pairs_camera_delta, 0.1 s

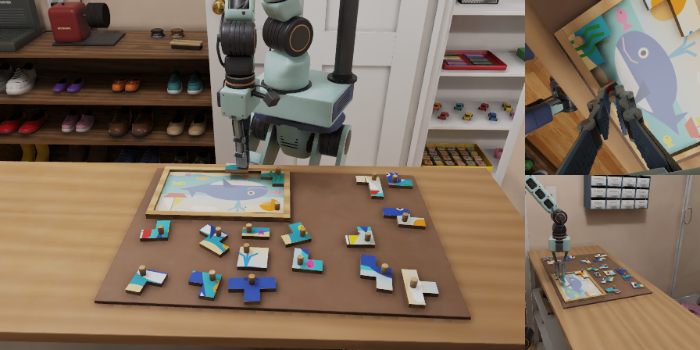R -46 -42 1092, 1 85 53, -31 51 -80, 10. Base. Camera 618, 0 -84 -54

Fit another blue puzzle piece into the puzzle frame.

position x=+0 y=+5 z=+3 rotation rx=+0.1 ry=-0.2 rz=+0.1 grip=-10 | base forward=+0 left=+0 turn_left=+0.0
